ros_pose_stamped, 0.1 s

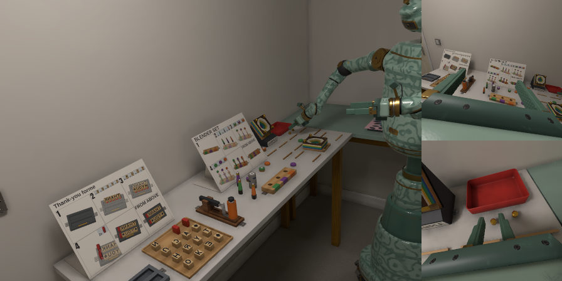R 353 -690 54, 50 -58 -64, -76 -65 0, 30. L 466 193 434, 79 -60 -7, -61 -79 -11, 110. Base. Camera 1123 1280 837, -11 -92 -37, -98 16 -12
right_pose: {position: {x: 0.3527, y: -0.6900, z: 0.0538}, orientation: {x: 0.823, y: -0.381, z: 0.383, w: 0.177}}
right_gripper: {position: 0.0298}
left_pose: {position: {x: 0.4658, y: 0.1928, z: 0.4341}, orientation: {x: 0.679, y: -0.272, z: 0.657, w: 0.181}}
left_gripper: {position: 0.1100}
base: {forward: 0.0000, left: 0.0000, turn_left: 0.000}

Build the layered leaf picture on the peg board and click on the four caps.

right_pose: {position: {x: 0.3540, y: -0.6912, z: 0.0511}, orientation: {x: 0.823, y: -0.380, z: 0.383, w: 0.178}}
left_pose: {position: {x: 0.4657, y: 0.1929, z: 0.4342}, orientation: {x: 0.679, y: -0.272, z: 0.658, w: 0.181}}
base: {forward: -0.0002, left: -0.0002, turn_left: 0.000}
